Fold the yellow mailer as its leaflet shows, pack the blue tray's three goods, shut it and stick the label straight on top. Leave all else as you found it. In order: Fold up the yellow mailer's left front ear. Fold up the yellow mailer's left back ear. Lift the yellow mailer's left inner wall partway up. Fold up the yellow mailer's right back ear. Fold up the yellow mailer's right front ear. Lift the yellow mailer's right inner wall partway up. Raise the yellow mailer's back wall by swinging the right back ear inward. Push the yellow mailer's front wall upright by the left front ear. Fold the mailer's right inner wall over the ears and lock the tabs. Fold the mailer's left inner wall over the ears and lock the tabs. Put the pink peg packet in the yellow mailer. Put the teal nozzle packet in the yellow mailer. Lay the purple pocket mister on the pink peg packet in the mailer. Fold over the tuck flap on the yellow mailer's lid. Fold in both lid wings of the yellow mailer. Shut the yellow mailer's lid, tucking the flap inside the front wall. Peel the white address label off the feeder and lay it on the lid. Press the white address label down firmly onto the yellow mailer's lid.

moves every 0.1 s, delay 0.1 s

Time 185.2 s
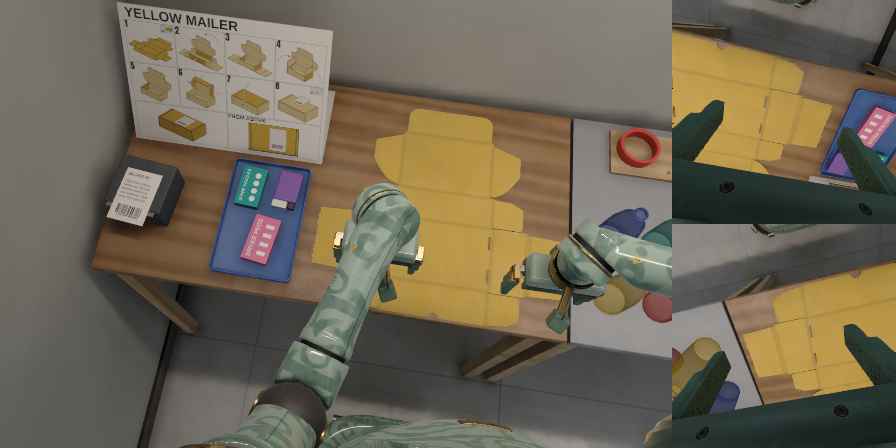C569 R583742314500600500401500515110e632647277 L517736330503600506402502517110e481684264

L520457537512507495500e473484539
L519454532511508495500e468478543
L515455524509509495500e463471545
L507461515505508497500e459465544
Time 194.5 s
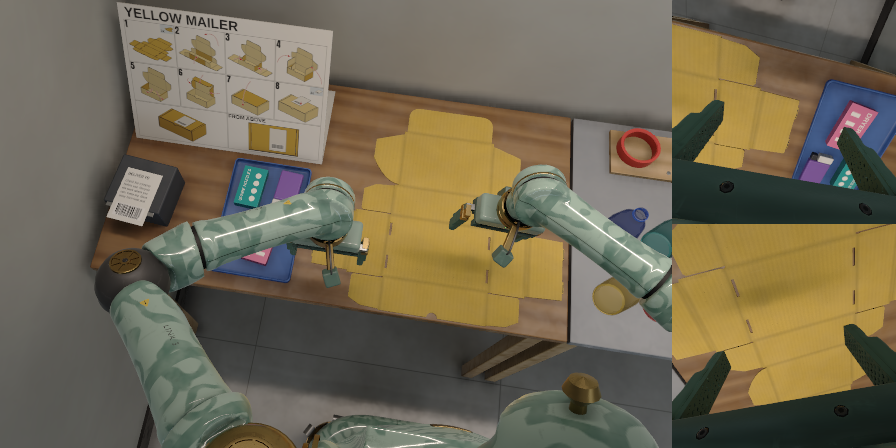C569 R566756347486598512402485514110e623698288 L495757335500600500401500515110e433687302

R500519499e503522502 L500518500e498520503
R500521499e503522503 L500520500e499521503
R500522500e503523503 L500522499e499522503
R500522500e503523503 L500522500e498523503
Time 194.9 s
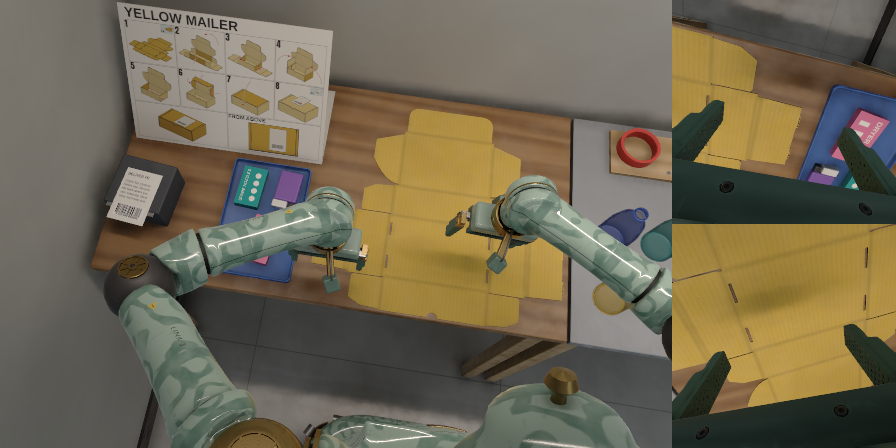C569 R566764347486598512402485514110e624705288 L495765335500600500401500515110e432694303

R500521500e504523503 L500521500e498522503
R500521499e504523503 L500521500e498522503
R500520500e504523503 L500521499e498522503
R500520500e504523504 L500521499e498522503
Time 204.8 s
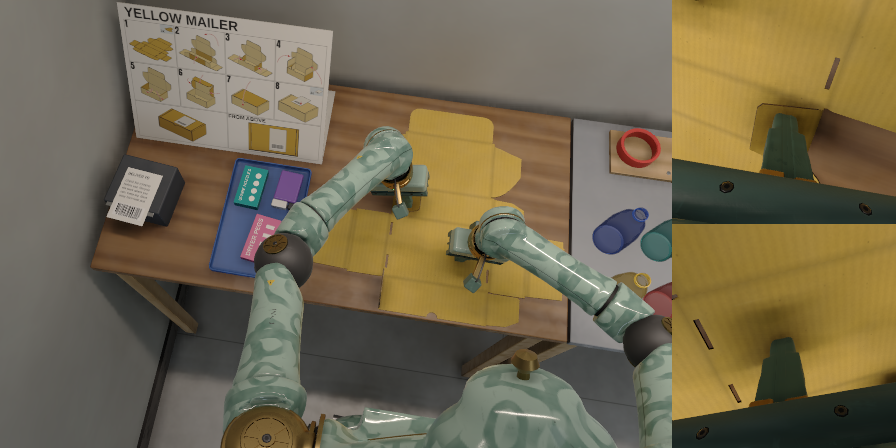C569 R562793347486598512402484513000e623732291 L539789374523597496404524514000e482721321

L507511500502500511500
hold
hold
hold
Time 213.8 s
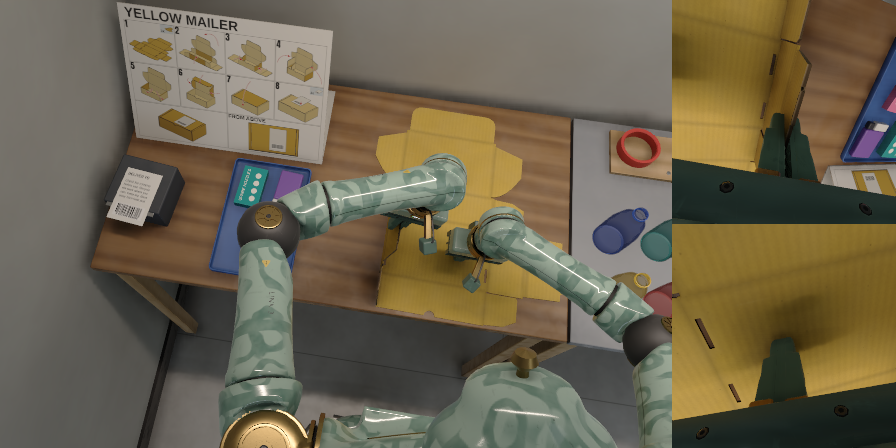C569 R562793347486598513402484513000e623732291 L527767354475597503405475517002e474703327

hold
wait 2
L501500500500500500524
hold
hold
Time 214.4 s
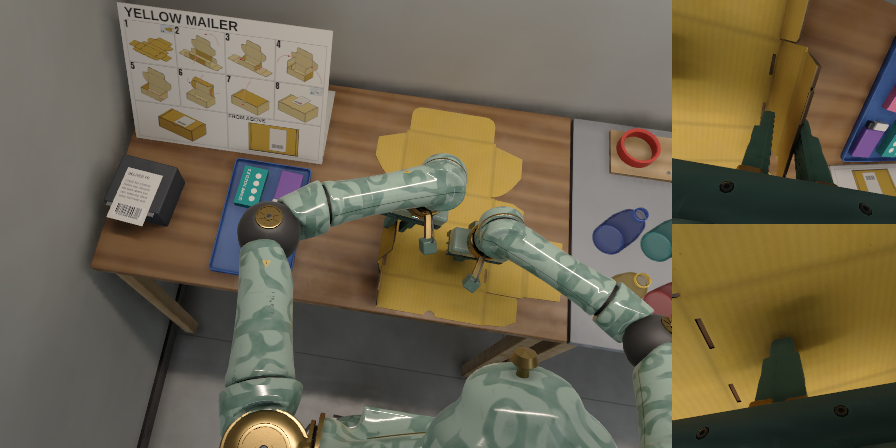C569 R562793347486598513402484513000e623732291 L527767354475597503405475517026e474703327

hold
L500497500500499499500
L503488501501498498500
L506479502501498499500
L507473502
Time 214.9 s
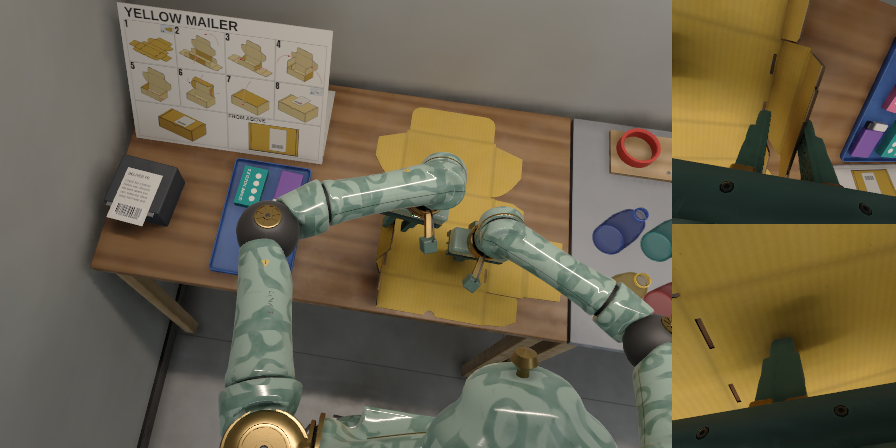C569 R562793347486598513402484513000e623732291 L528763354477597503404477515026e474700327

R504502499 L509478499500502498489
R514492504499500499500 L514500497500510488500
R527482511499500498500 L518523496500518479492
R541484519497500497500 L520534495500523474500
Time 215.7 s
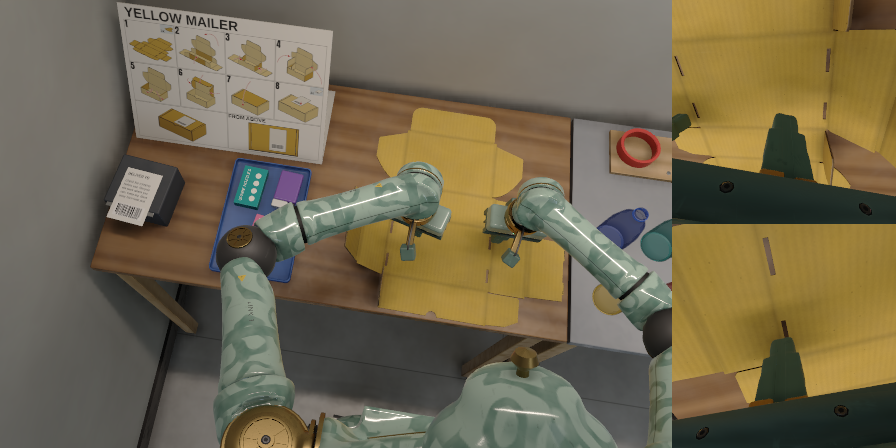C569 R587788358494600505401493514000e628724294 L541775352520598504414516549000e464722320

R538510517496500495500 L512545497
R521515509 L506535498501501499500
R508516503500500498500 L501524498
R500511500 L500512499
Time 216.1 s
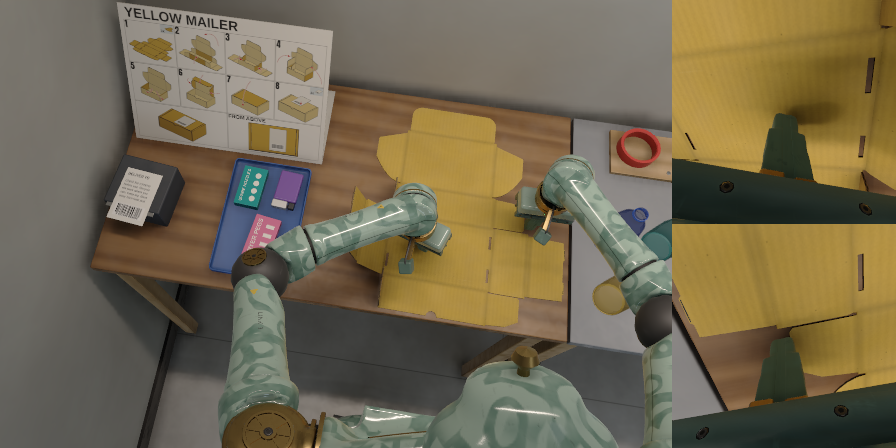C569 R601793364499600499401499515000e623723297 L545792351524597503417519552000e468730316

L499507499
R500503500
hold
hold
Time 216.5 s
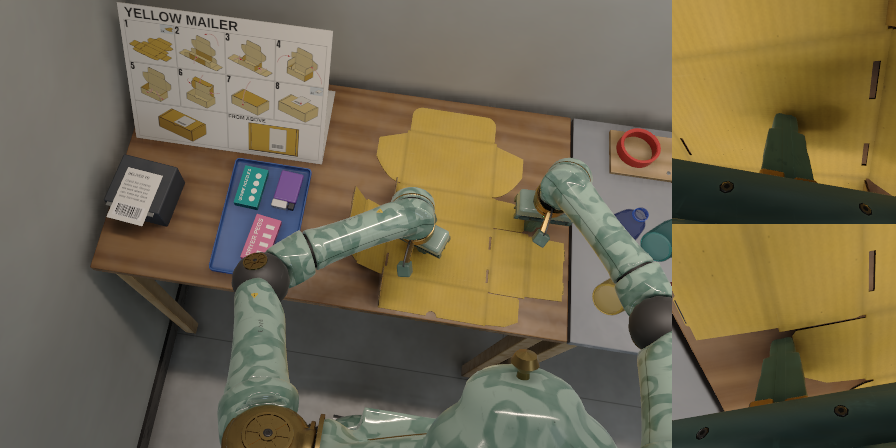C569 R601794364500600500401500514000e623723297 L545792351525597503417519552000e468730316

R498502502500502500500 L499509499
R496500503 L499510499
R496495503500502502500 L499511499
R496489503500501505500
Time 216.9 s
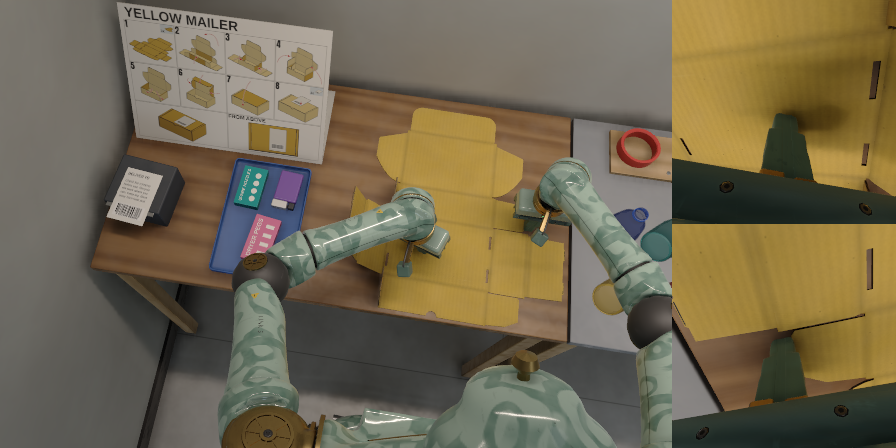C569 R601793364500600500401500517000e622723297 L545792351525597503417519552000e468730316

R494485502501500507500
R492484502502500508500
R489484503502500511500
R486485503502500514500
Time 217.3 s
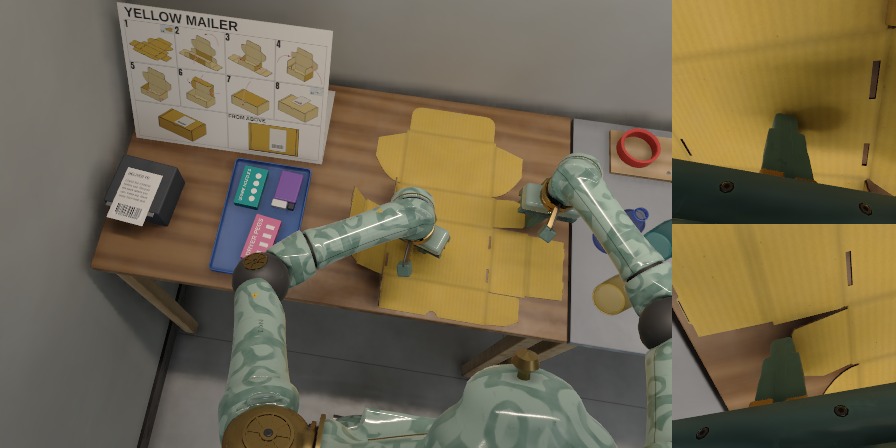C569 R599787365489599501402489517000e627722296 L545792351524597503417519552000e468730316

R482487504503500516500
R478490504503500517500
R473495505503500518500
R473497505502500516500
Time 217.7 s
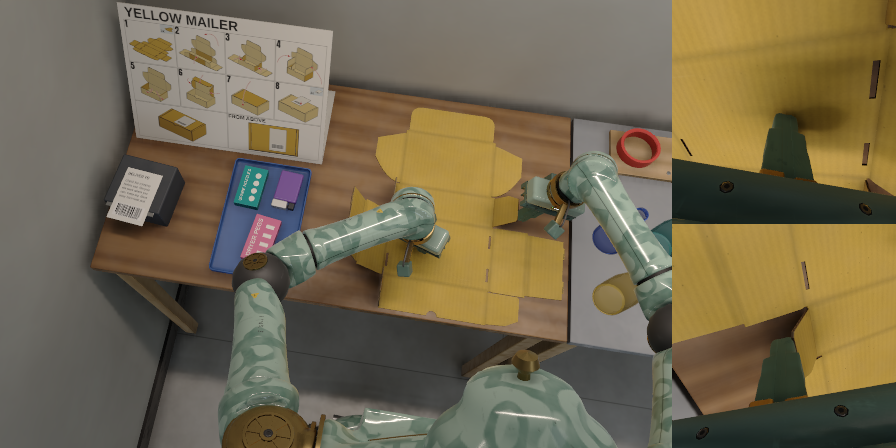C569 R591782366466594506407466516000e629724294 L545792351525597503417519552000e468730316

R474499505501500510500
R475502504
R476506504500500497500
R477510504499500493500
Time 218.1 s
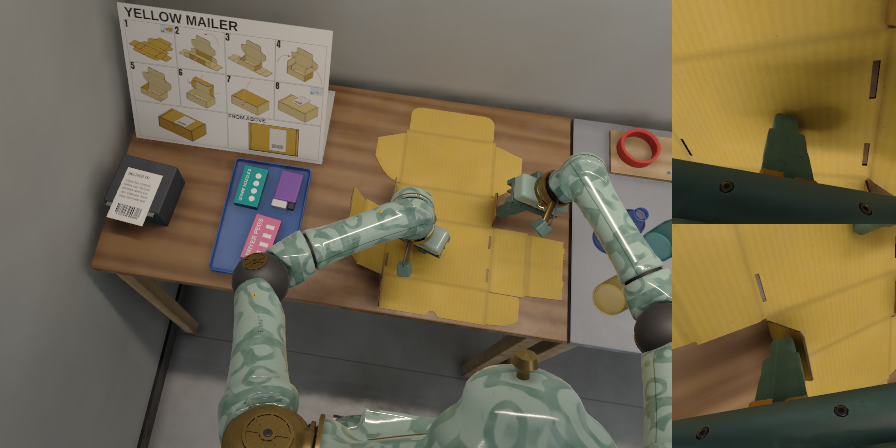C569 R581783368460591506410459515000e623725295 L545792351525597503417519552000e468730316

R478514504498500489500
R481517504498500485500
R484518504498500483500
R488517503498500485500
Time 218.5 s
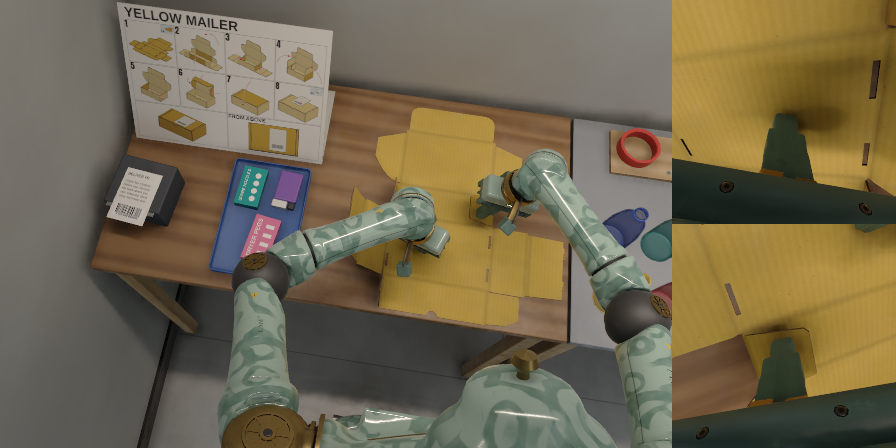C569 R573790369478598503404478516000e609723301 L545792351525597503417519552000e468730316

R494511502499500491500
hold
hold
R510492499500500505500
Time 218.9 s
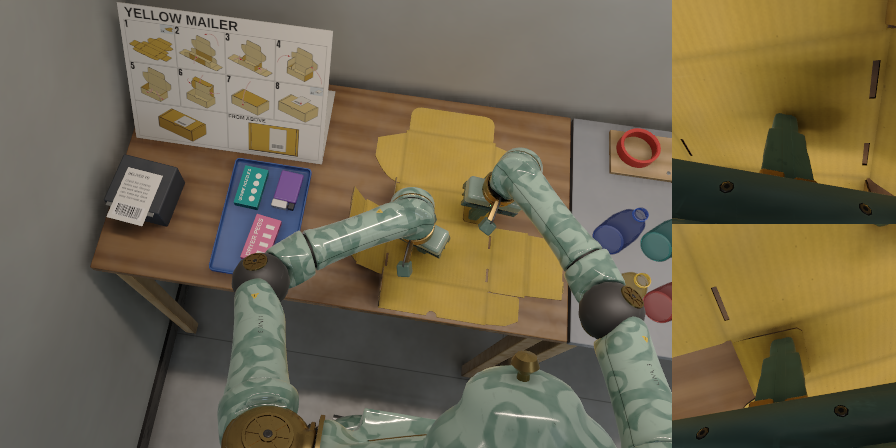C569 R571791369486599502402486517000e603722302 L545792351525597503417519552000e468730316

R520480495501500508500
R530476488501500504500e554500489
R531481479500500497500
R526492464501500493500
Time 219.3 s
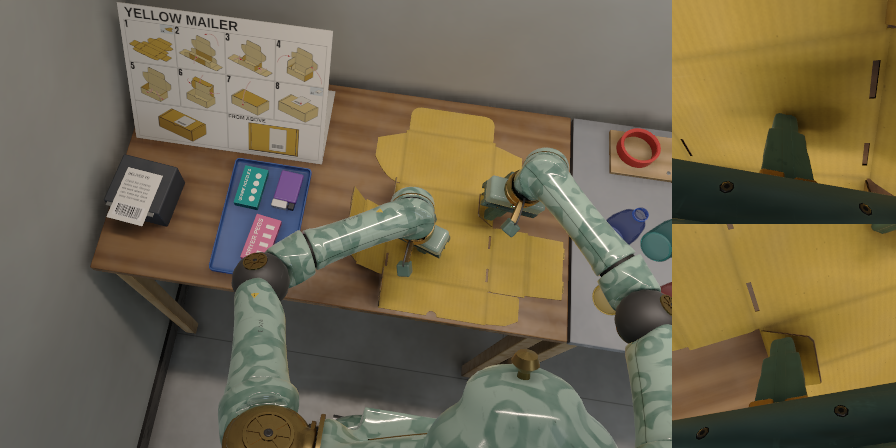C569 R581783365482598504403482516000e622722298 L545792351525597503417519552000e468730316

R520501450502500492500
R518507440500500493500
R519509438497500494500
R520510437495500494500
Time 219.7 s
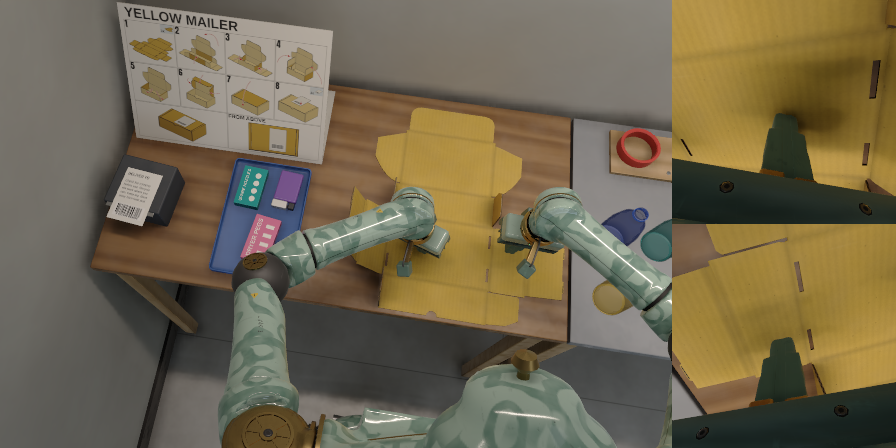C569 R588785342493600505402492517000e641725285 L545792351525597503417519552000e468730316

R519510440495500494500
R516511450496500496500
R512513463497500497500
R507516479
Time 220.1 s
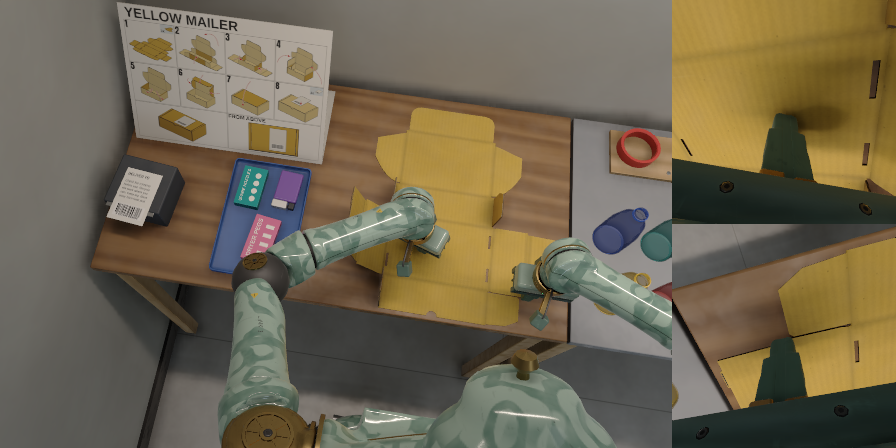C569 R594789321499600501401499517000e651725275 L545792351525597503417519552000e468730316

R503517492498500499500
R501512498
hold
hold
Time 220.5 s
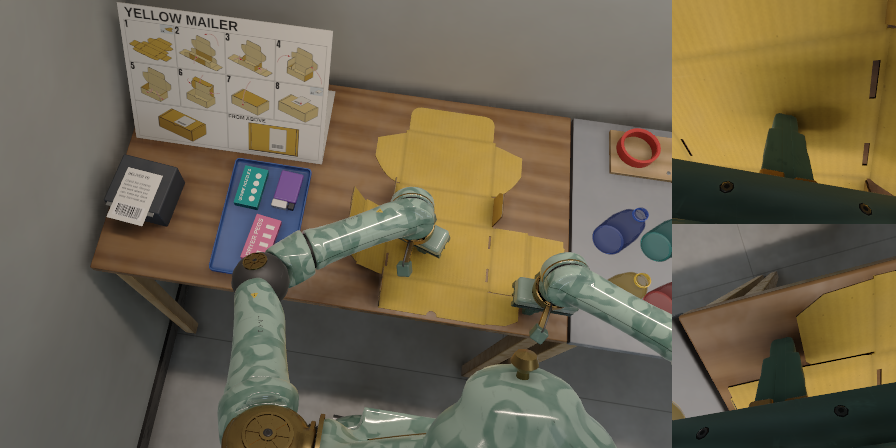C569 R595794319500600500401500517000e650727274 L545792351525597503417519552000e468730316

R500503500
R500505500
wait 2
R494503502
R488500504
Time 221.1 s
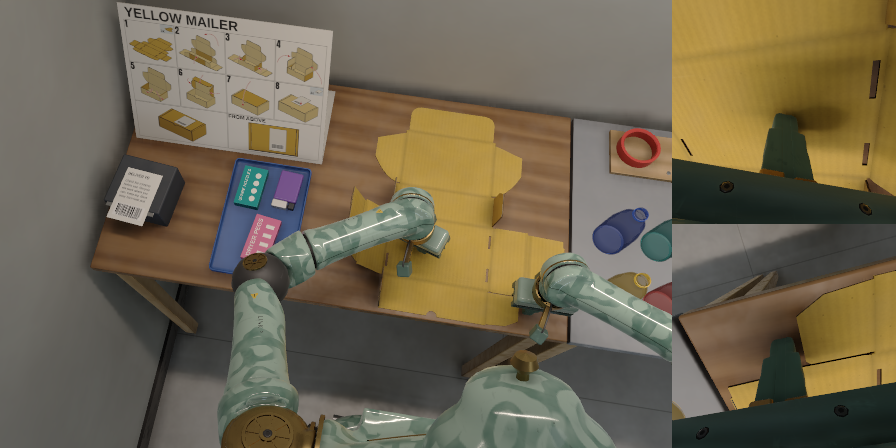C569 R595794319500600500401500517000e650727274 L545792351525597503417519552000e468730316

R487495505500499503500
R493490503501500504500
R493485503501500507500
R491483504501500508500
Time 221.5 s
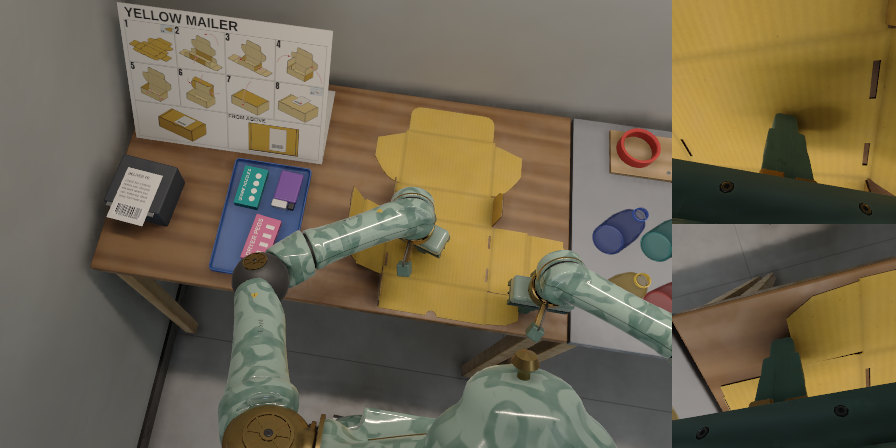C569 R592791320498600500401498517000e650726275 L545792351524597503417519552000e468730316

R488483504502500511500
R485484505503500515500
R481487505503500517500 L501511498
R477490506503500518500
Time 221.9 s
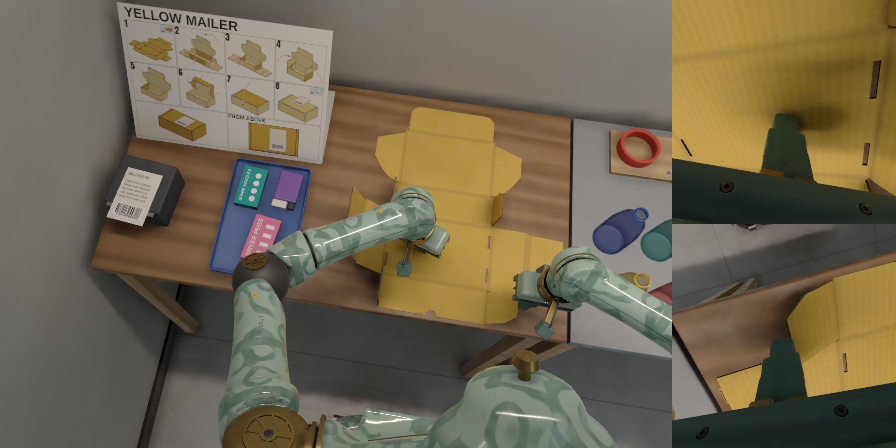C569 R589784320482598502403482516000e654725272 L545792351524597504417519552000e468730316

R474495505503500518500
R476496505503501516500
R476498504502501511500
R475501505501500504500
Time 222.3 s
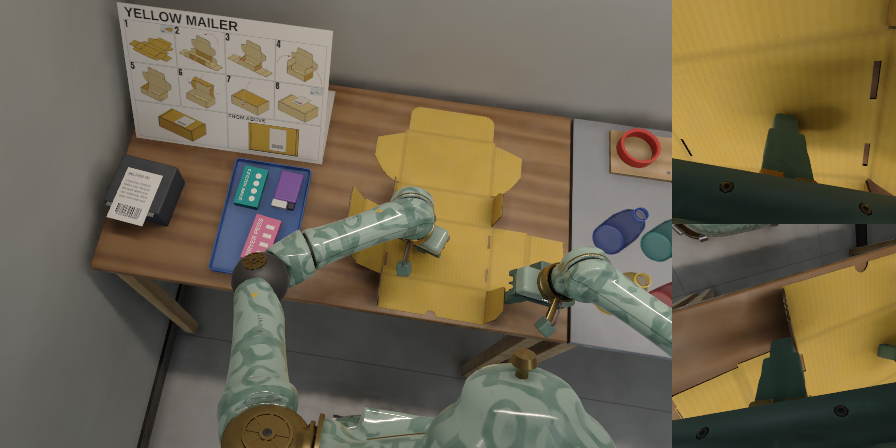C569 R579782323460592506410460516000e653729270 L545792351524597503417519552000e468730316

R476505505500500498500
R477509504499500494500
R479513504498500490500
R480516503498500486528
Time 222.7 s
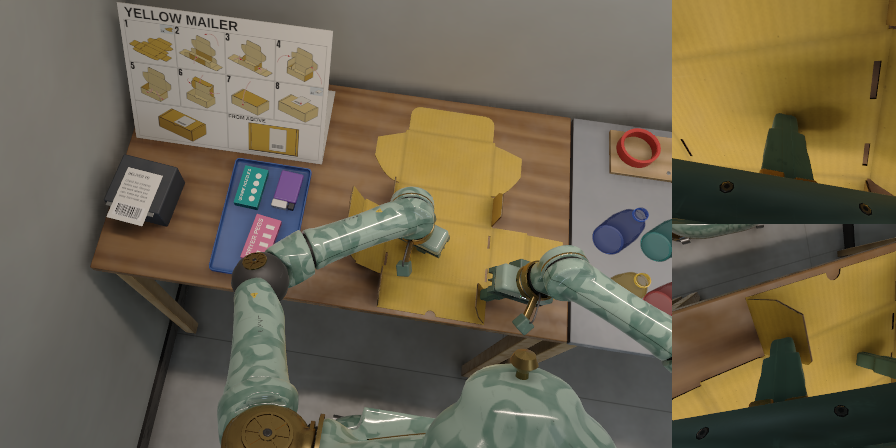C569 R569785324464593506408463516000e644731277 L545792351524597503417519552000e468730316

R480517503500500485500
R480516502502500487500
R488510501502500492500
R496503501
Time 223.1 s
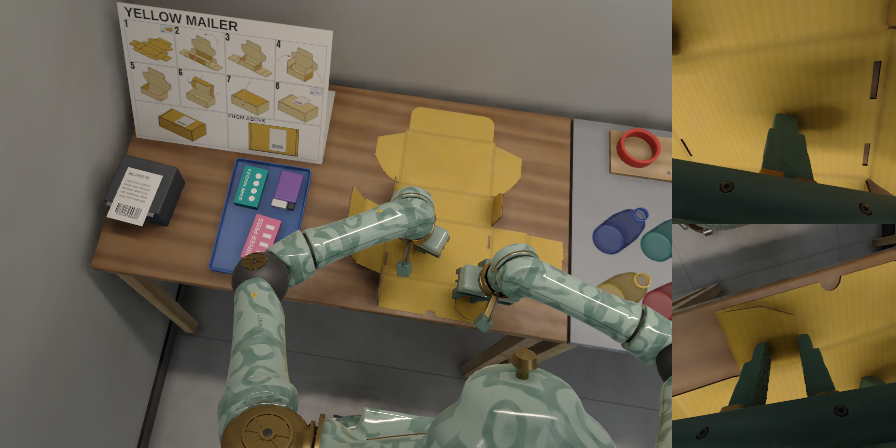C569 R561791325483598506403482516030e633732286 L545792351524597503417519552000e468730316

hold
hold
hold
hold
R500492498501500506500
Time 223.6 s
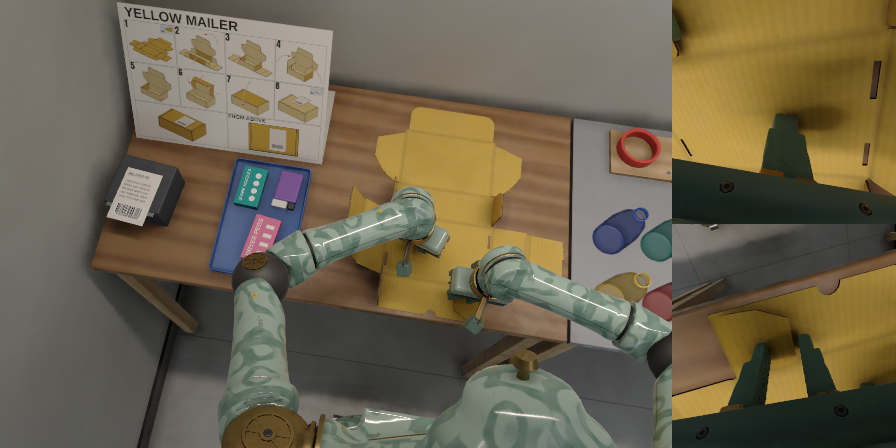C569 R561791325485599506403484516029e632732286 L545792351524597504417519552000e468730316

R501483496501500509503
R508480493500500504500
R513484492499500496500
R518490492498500490500
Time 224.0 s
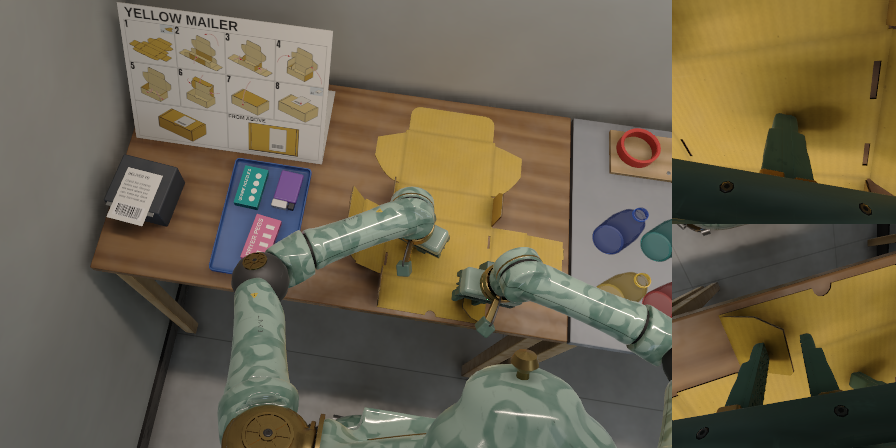C569 R563784322481598507403480516032e638729284 L545792351524597503417519552000e468730316

R521495491498500487490
R523499491498500487500
R521502491498500489478
R514502495498501493500
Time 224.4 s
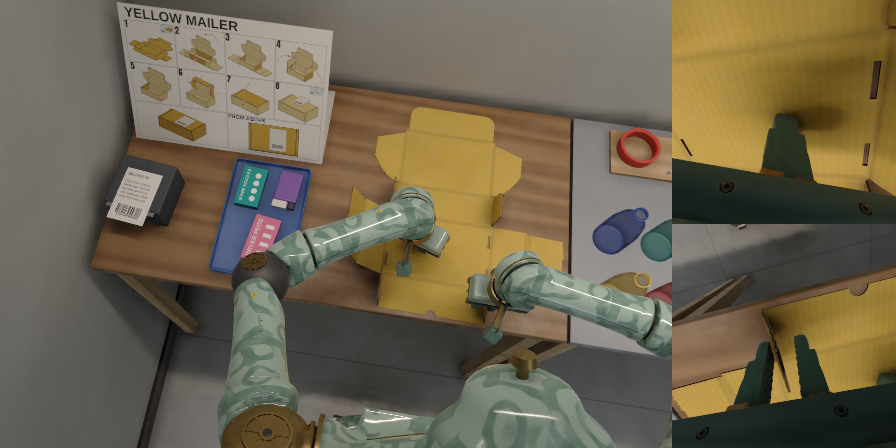C569 R572783318498600505401498516004e640724286 L545792351524597503417519552000e468730316

hold
hold
hold
hold
R500500501499500500504 L500513498
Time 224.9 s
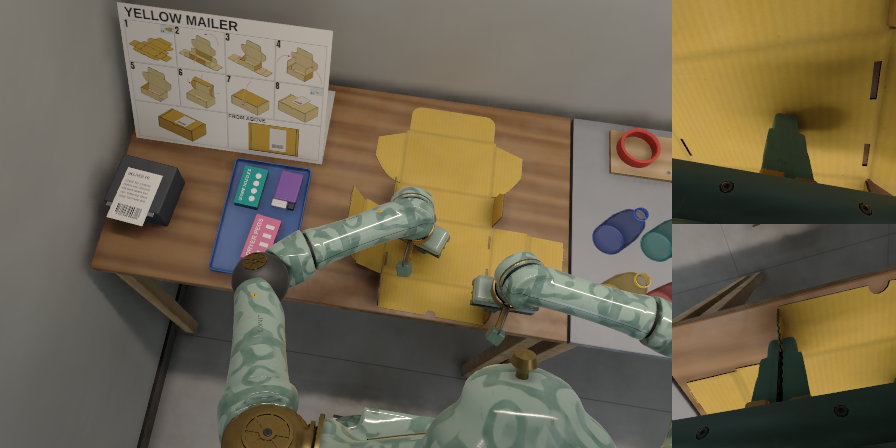C569 R573783318500600504401500517002e640724287 L545792351524597503417519552000e468730316

R500498505 L500514498
R502493513
R503490522 L500515498
R504490529501500500504e495496506 L500515498
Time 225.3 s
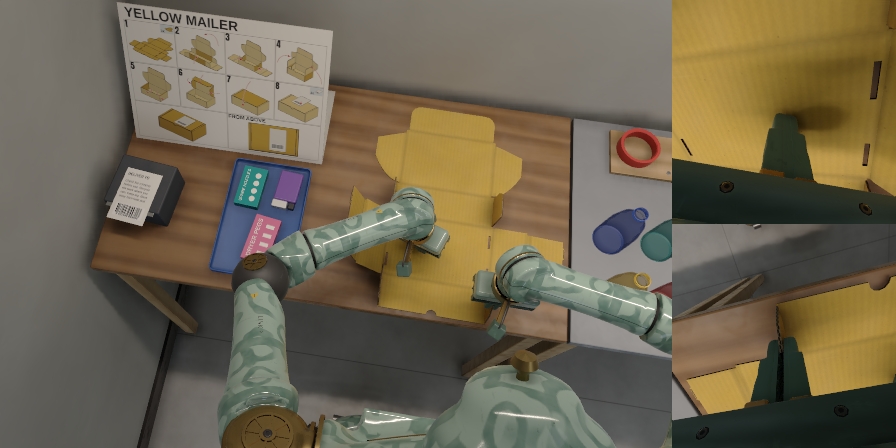C569 R574781321501600501401500517003e639722289 L545792351525597504417519552000e468730316

R504493534
R504500536
R504506535
R504512533
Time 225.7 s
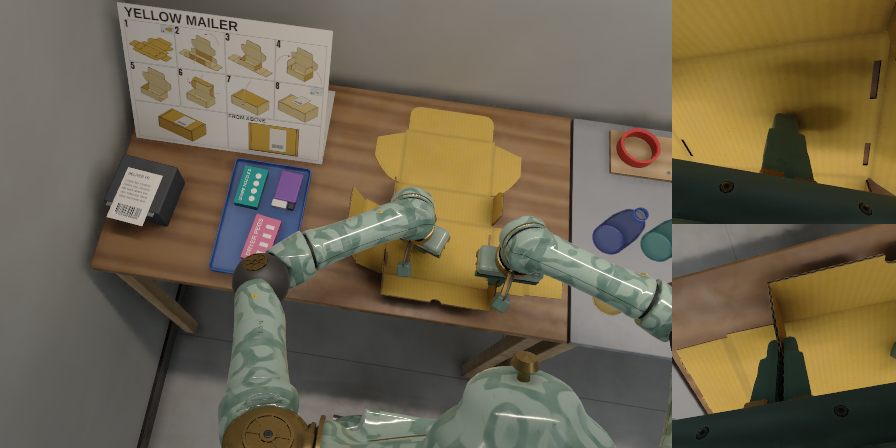C569 R576780333501600500401501516003e635721291 L545792351525597504417519552000e468730316

R504517530
R503522526
R502523520
R501517513
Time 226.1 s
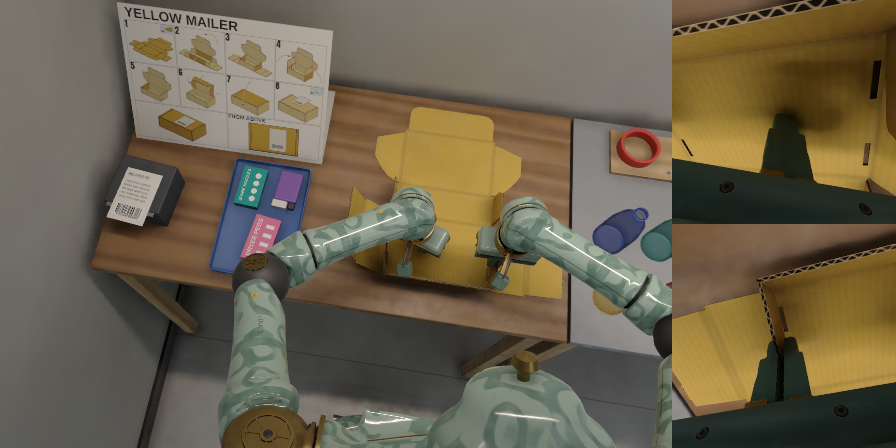C569 R578786343500600501401500516003e630724293 L545792351525597504417519552000e468730316

hold
R499505502
hold
R500501501500500500500
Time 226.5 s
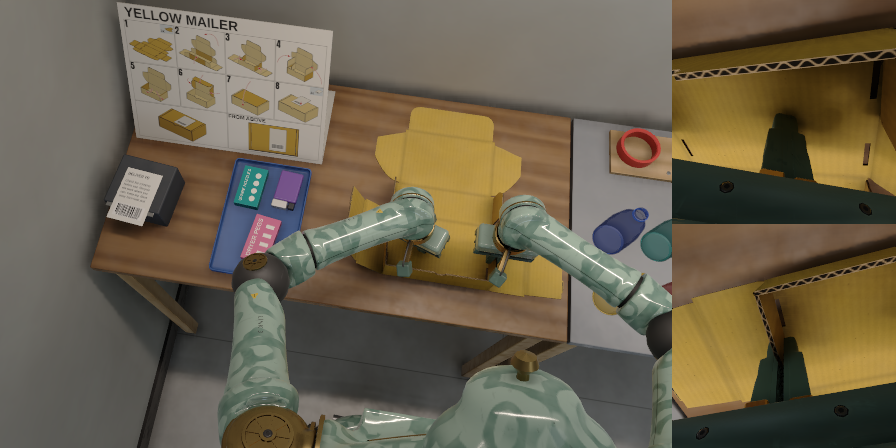C569 R578787344500600502401500516003e629725293 L545792351525597504417519552000e468730316

hold
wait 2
R500501501500500500500
hold
hold
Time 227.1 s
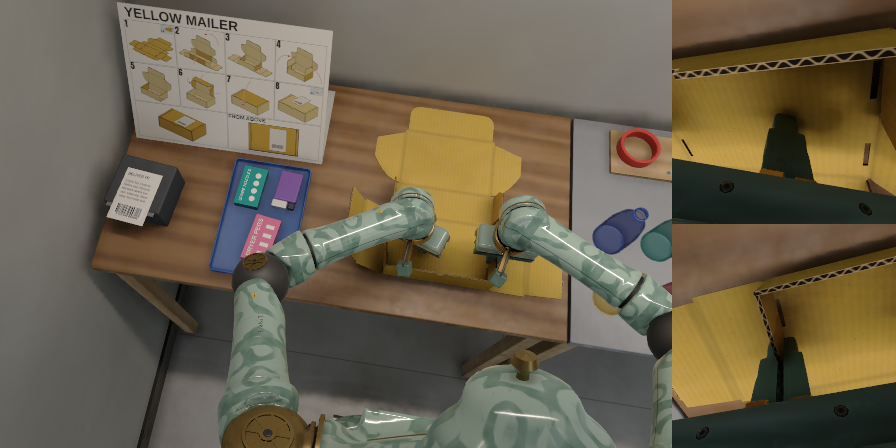C569 R578787344501600503401500516002e630725293 L545792351525597504417519552000e468730316

hold
R500501501499500500510
R500501501499500500509
R500501501500500500510
hold
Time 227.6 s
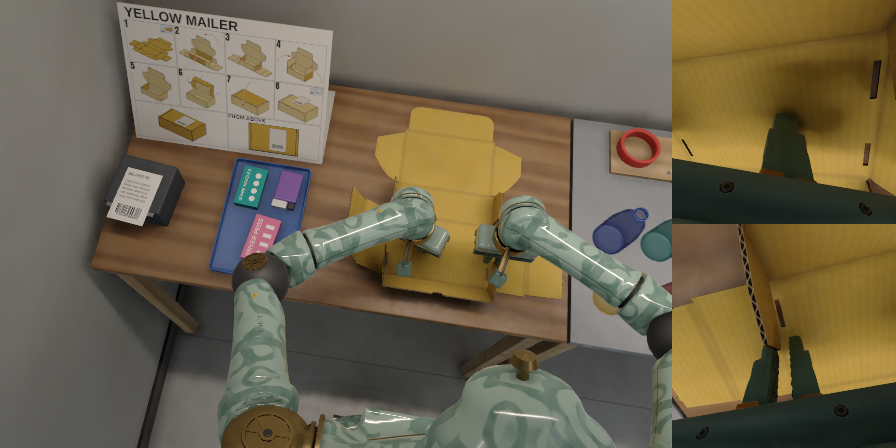C569 R578787344500600502401500516011e630725293 L545792351525597504417519552000e468730316

R501500501500500500512
R508500507500501500500
R518499517500501501528
R536500512499501502500
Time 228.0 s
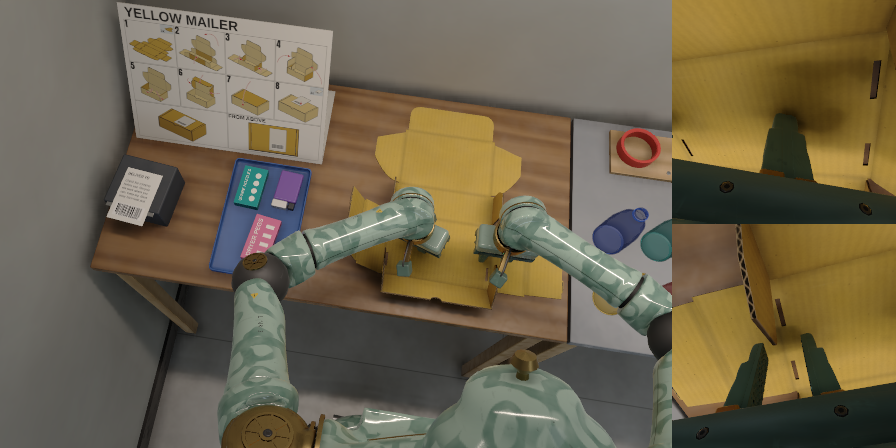C569 R580787345501600503401500517048e630724292 L545792351525597504417519552000e468730316

R553500496499500504518
R558503484499500504500
R551506483499500504500
R533513489498500502500
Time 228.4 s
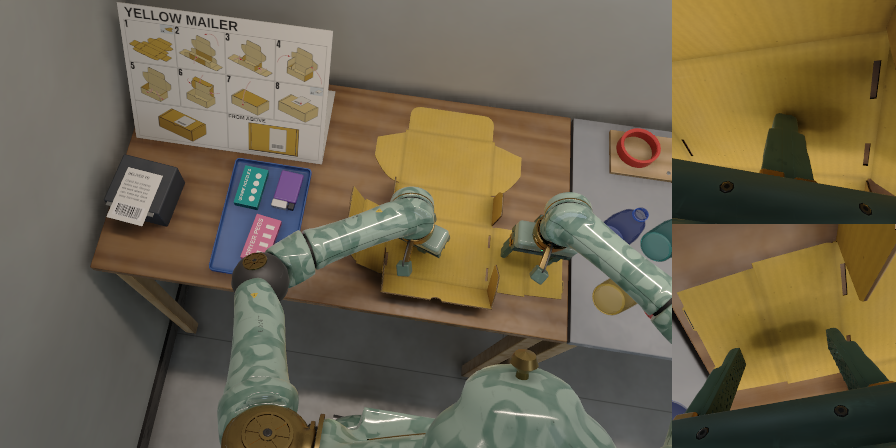C569 R600788343495600502402495517079e646724282 L545792351525597504417519552000e468730316

R516518496
R505515500
R501508501500500500500
hold
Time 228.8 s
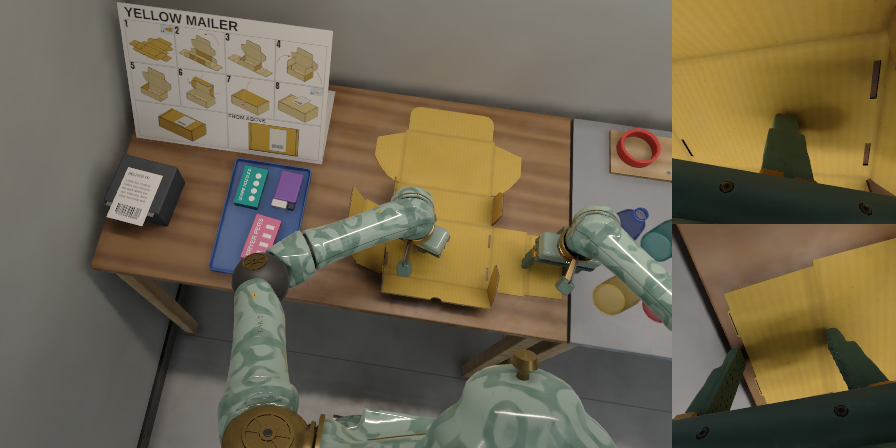C569 R607793341494600501402494517079e647725280 L545792351525597504417519552000e468730316

hold
R494501503 L500514498
R489501505 L500513498
R490501505
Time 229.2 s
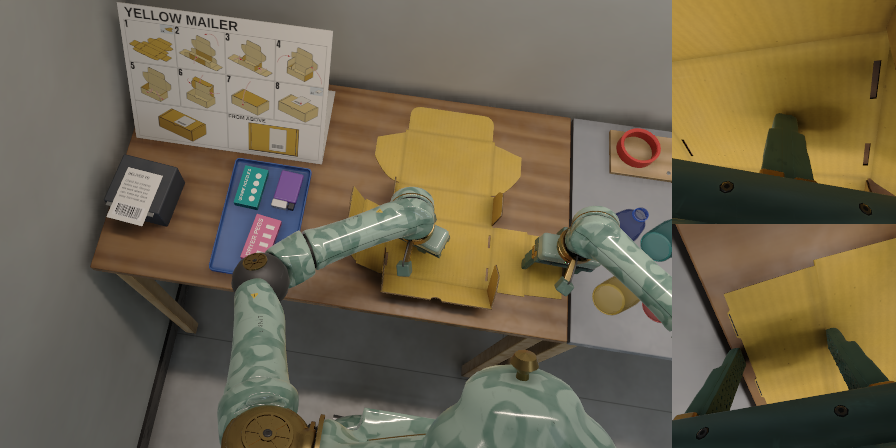C569 R606793341495600501402494517080e646725280 L545792351525597504417519552000e468730316

hold
hold
R494493503501499503500
R494485503501499505500
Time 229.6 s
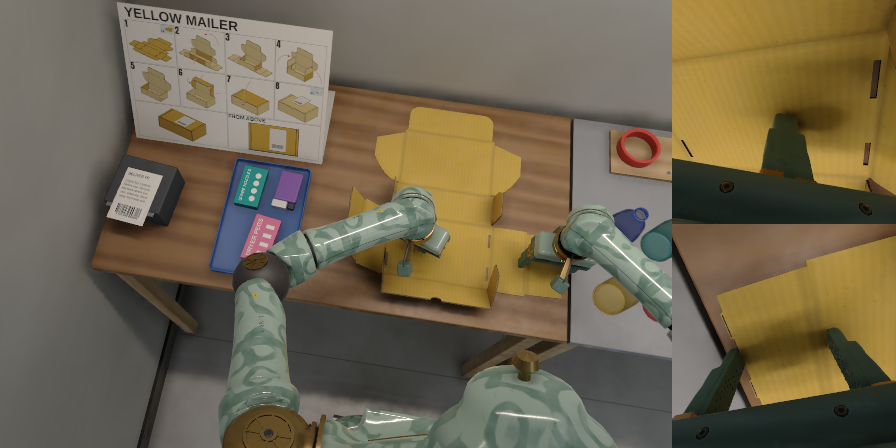C569 R605793341496600500402496517081e646725281 L545792352524597504417519552000e468730316

R491478503501500506500
R487475504501500507500
R483475504501500508500
R482479504501499508500
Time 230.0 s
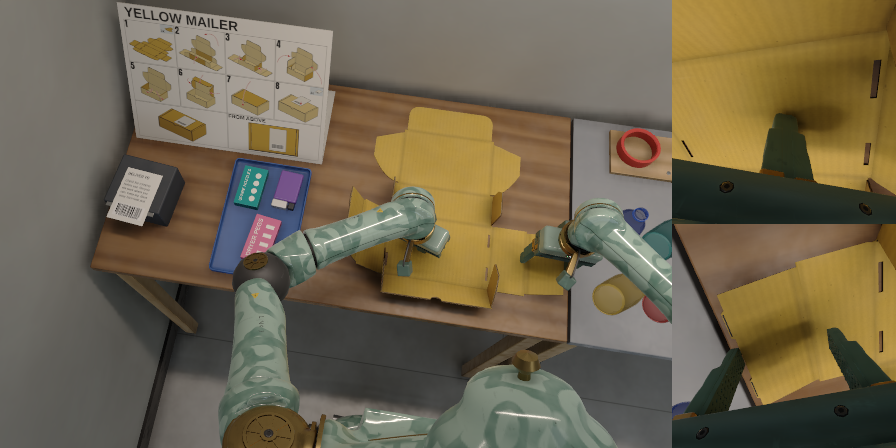C569 R603784342490599501402489517081e648721281 L545792352524597504417519552000e468730316

R486488504501499506500
R491496503501500504500
hold
hold
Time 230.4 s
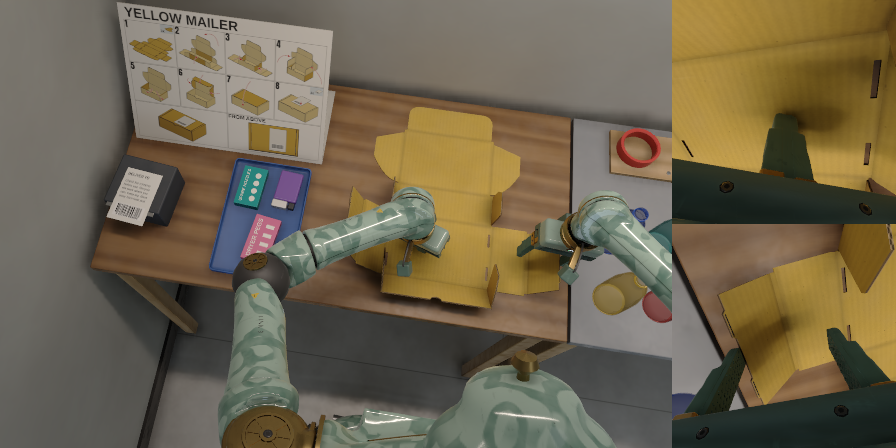C569 R600779343485599502403485517080e648720281 L545792352524597504417519552000e468730316

hold
R509515500
R520526498
R519532498
